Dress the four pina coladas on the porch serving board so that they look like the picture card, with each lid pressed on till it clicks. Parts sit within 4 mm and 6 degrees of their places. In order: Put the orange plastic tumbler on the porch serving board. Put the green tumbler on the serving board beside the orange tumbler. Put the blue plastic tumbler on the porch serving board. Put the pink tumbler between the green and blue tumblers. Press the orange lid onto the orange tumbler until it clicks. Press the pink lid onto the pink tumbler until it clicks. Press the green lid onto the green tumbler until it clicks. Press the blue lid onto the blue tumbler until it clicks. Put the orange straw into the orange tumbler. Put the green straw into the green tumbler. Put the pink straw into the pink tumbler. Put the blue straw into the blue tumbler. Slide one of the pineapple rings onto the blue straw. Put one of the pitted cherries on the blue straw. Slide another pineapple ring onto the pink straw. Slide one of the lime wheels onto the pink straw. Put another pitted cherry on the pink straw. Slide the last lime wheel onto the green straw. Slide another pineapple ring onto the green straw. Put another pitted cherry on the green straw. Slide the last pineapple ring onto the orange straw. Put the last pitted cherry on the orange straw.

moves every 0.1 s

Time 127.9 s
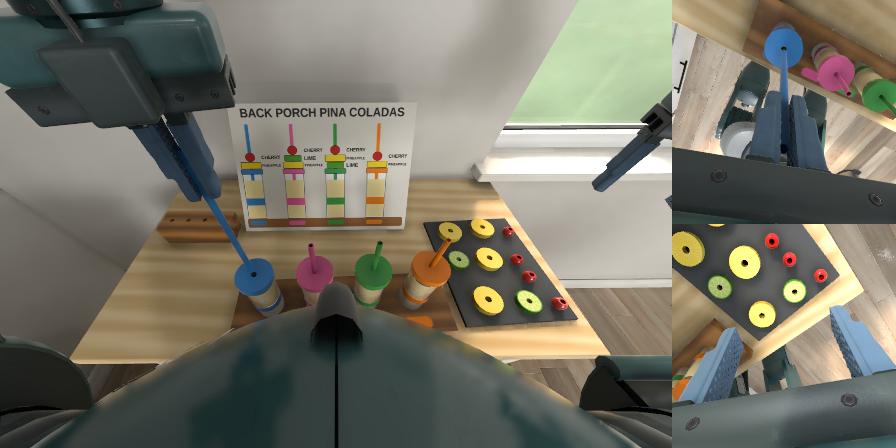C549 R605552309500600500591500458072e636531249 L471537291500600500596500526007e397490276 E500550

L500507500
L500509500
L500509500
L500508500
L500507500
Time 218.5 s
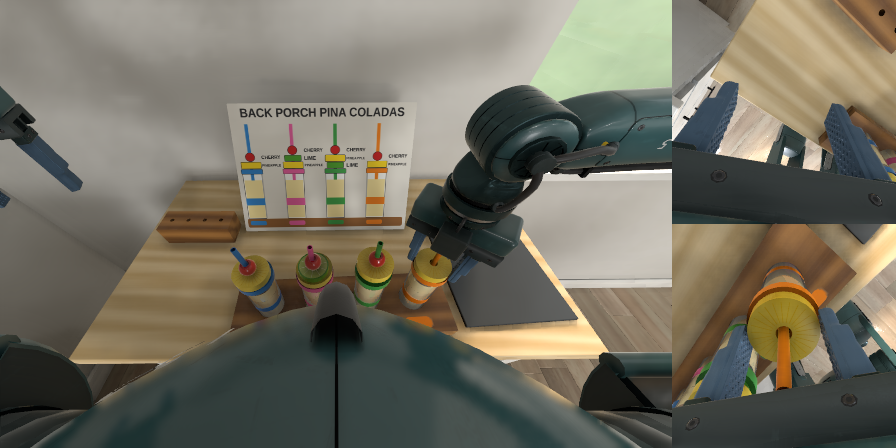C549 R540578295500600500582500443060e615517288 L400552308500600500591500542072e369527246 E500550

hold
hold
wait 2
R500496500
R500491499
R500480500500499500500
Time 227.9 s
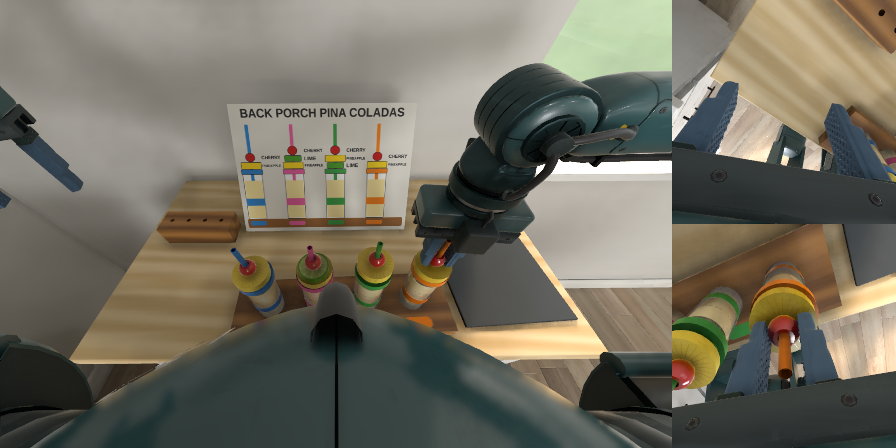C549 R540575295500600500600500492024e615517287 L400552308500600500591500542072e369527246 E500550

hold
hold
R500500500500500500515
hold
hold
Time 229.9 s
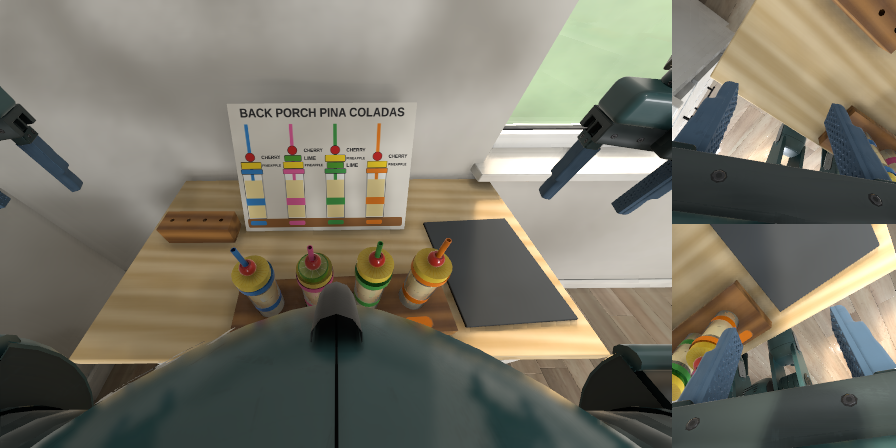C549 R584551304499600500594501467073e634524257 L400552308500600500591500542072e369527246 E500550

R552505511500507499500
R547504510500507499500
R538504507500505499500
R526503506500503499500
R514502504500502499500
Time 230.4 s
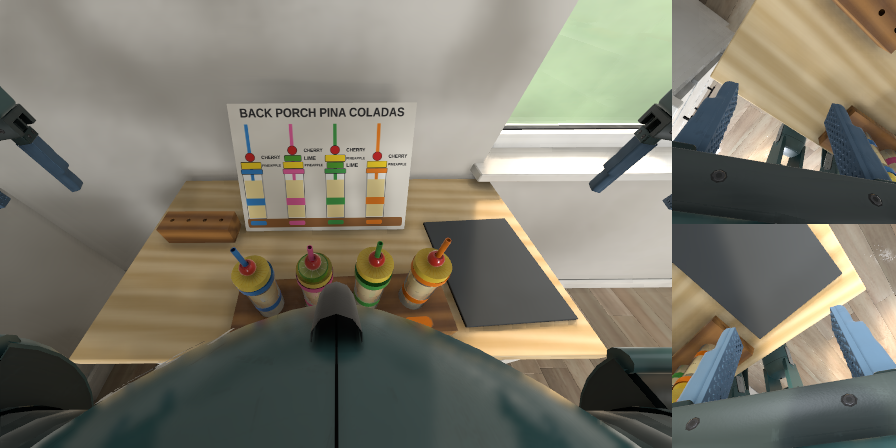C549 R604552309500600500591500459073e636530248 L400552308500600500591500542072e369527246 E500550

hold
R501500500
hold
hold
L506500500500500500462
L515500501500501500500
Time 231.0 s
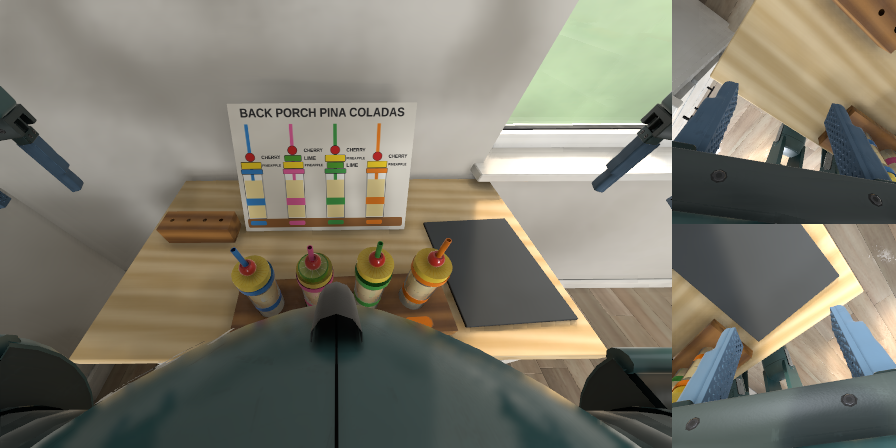C549 R605552309500600500591500458073e636530248 L401552308500600500591500542068e369527247 E500550

L528501501500502500500
L540501499500503500500
L549501497500503500500
L554502495500504500500
L555502493500504500500e513475524
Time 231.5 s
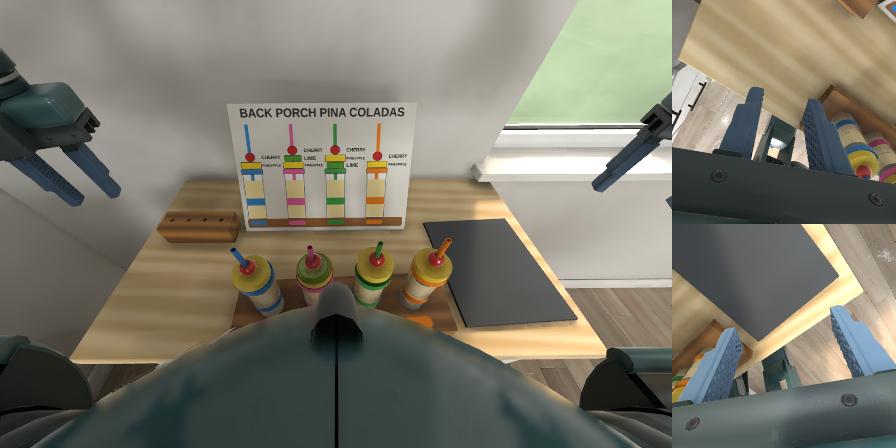C549 R605552309500600500591500458073e636530248 L422553307499600500593501537034e372520256 E500550

L555502490500504499500e515474524
R500500500 L554501488500503499500e518474526
L553502486500504499500e521475527
L553502483500504499500e525474527
L552501480500504499500e529474527
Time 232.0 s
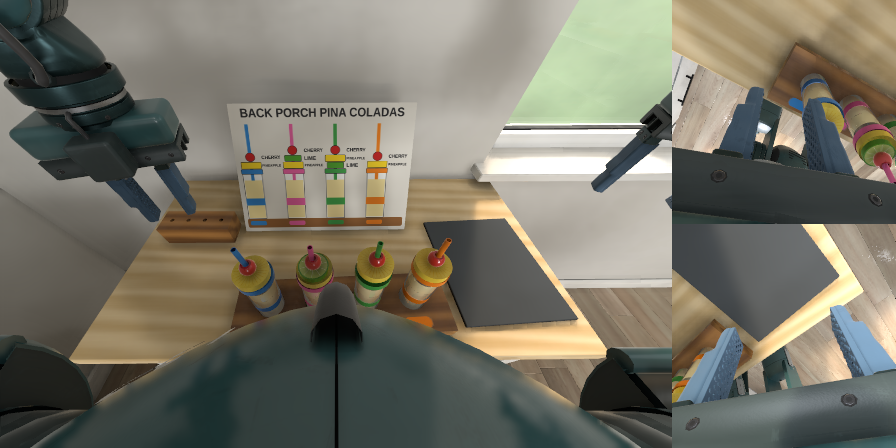C549 R605552309500600500591500458073e636530248 L451554300499600500595501531034e383505270 E500550

L548501480500503499500e530476525
L542501481500503499500e530478521
L531501485
L519500490500502499500
L509500495
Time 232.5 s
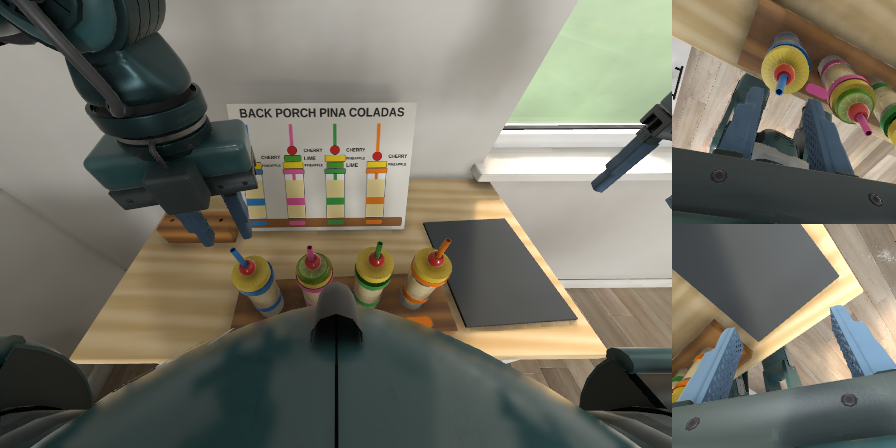C549 R605552309500600500591500458073e636530248 L470555292499600500596501526034e396495280 E500550

hold
hold
hold
L499505501
L499512501
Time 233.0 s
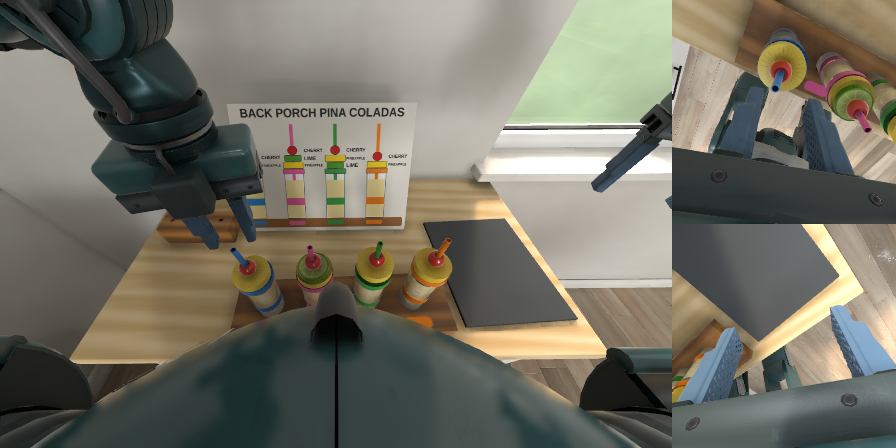C549 R605552309500600500591500458073e636530248 L471557291500600500597500526034e396495281 E500550

L498517501
L499519501
L499518500
L500514500
L500507500
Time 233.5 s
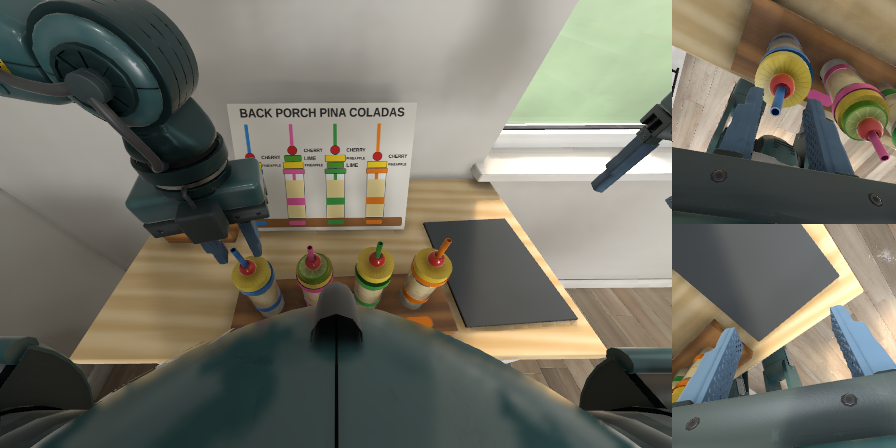C549 R605552309500600500591500458073e636530248 L470565291500600500597500526034e396499283 E500550

L500502500
hold
L500500500500500500476
hold
hold
hold
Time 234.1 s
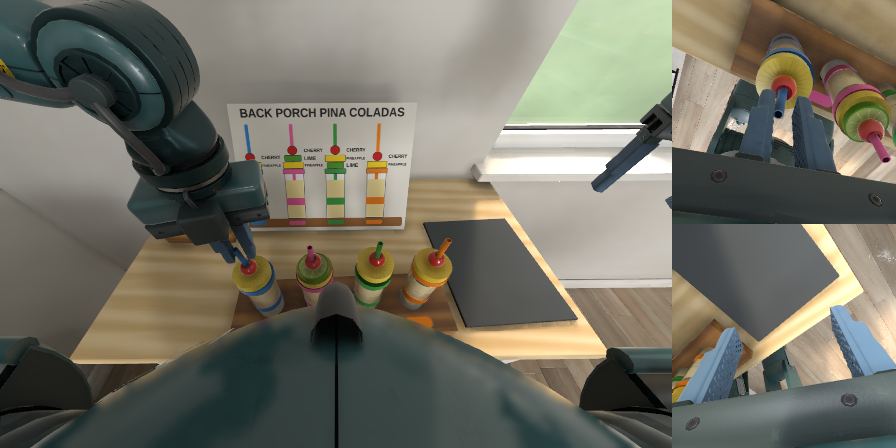C549 R605552309500600500591500458073e636530248 L470565291500600500597500526011e396499283 E500550

hold
hold
hold
hold
hold
L500500500500500500513
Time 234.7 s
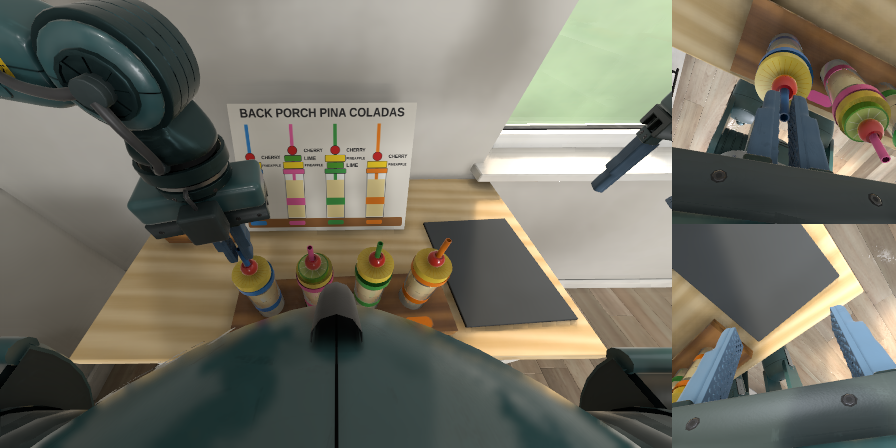C549 R605552309500600500591500458073e636530248 L470565291500600500597500526009e396499283 E500550

hold
hold
hold
L500497500
L500491500e501493495
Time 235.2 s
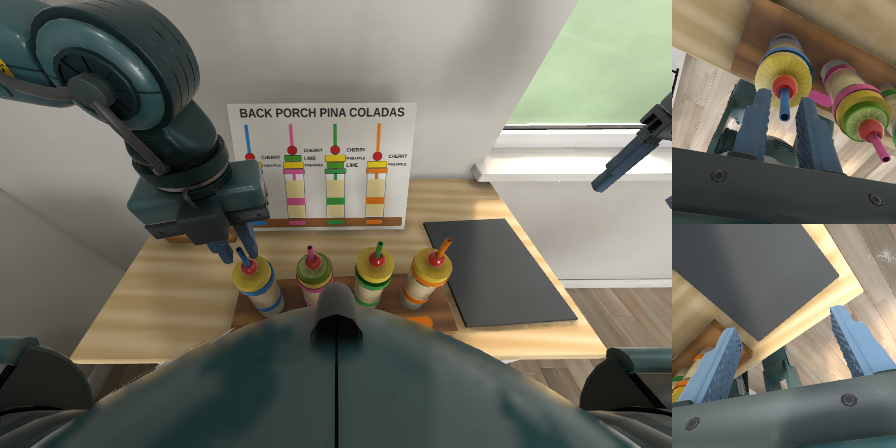C549 R605552309500600500591500458073e636530248 L470565291500600500597500526022e396499283 E500550

L497482501500499500500
L493473504
L482473510500498500540
L468481517500497500540
L457490522500497500540
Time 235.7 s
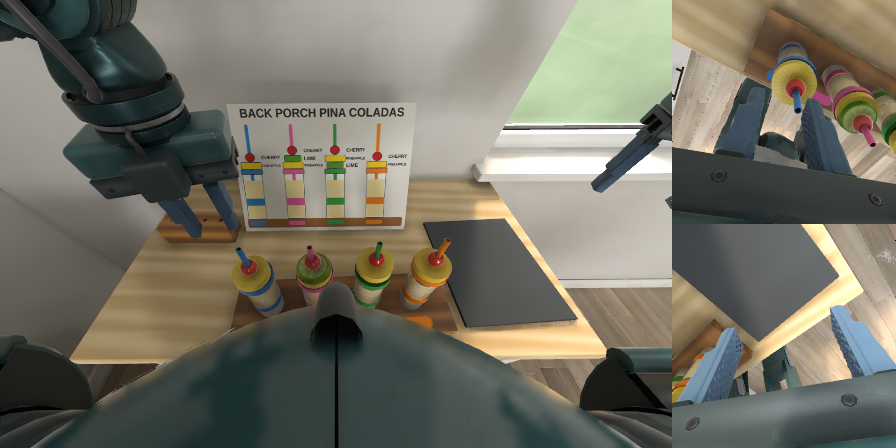C549 R605552309500600500591500458073e636530248 L463553296500600500596500529036e389500276 E500550

L452497523500497501536e471522475
L449500520500496501500e474523473
L448500517500496501500e476524473
L446501514500496501500e479525474
L445501511500496501500e482525474
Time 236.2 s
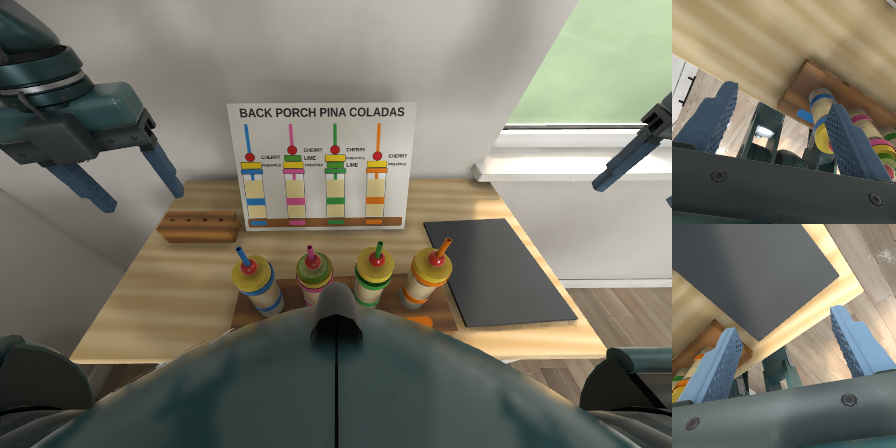C549 R605552309500600500591500458073e636530248 L439552305500600500594500534072e376513262 E500550

L445501508500496501500e485524474
L445500505500497501500
L447501503500497501500
L451501501500497501500
L461501500500497501500
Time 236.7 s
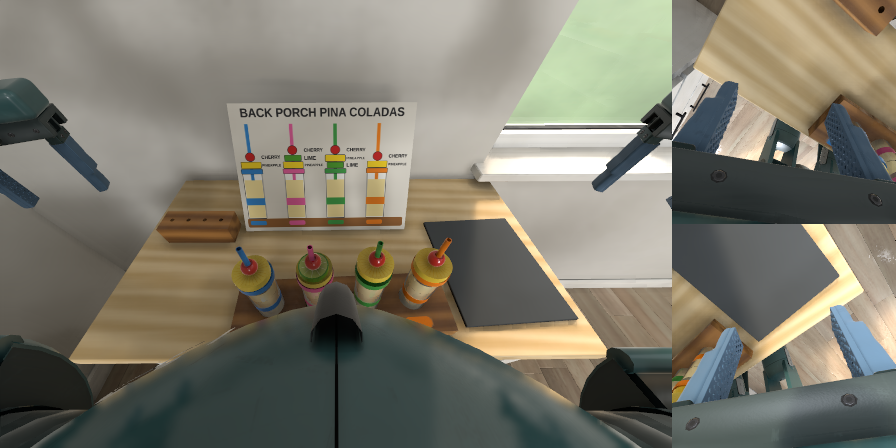C549 R605552309500600500591500458073e636530248 L407552308500600500591500541072e370525249 E500550

L474500500
L485500500500499501500
hold
hold
hold
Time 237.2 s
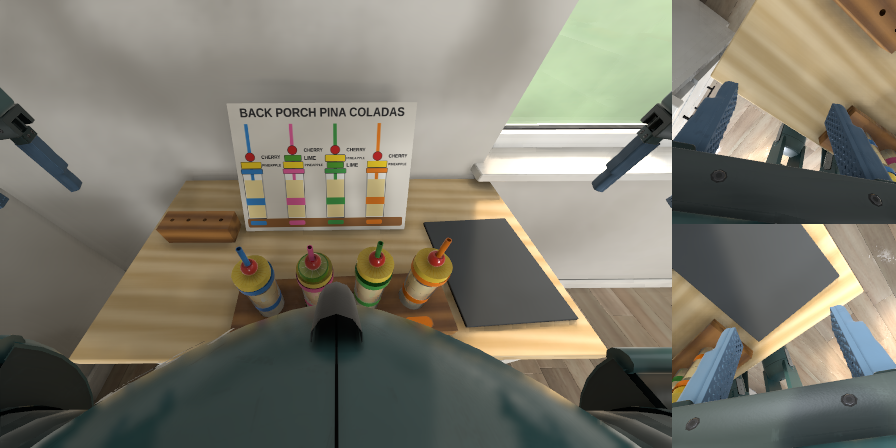C549 R605552309500600500591500458073e636530248 L400552308500600500591500543072e369528246 E500550

hold
hold
hold
hold
hold
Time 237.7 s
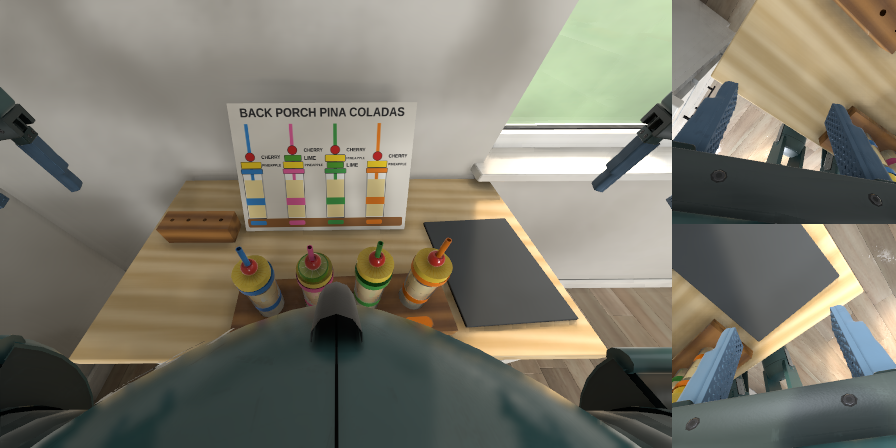C549 R605552309500600500591500458073e636530248 L400552308500600500590500543072e369528246 E500550

hold
hold
hold
hold
hold
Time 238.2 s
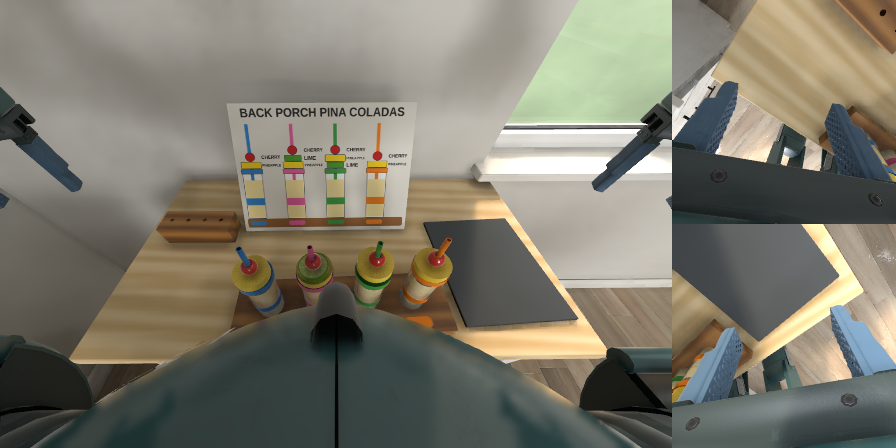C549 R605552309500600500591500458073e636530248 L400552308500600500591500543072e369528246 E500550

done
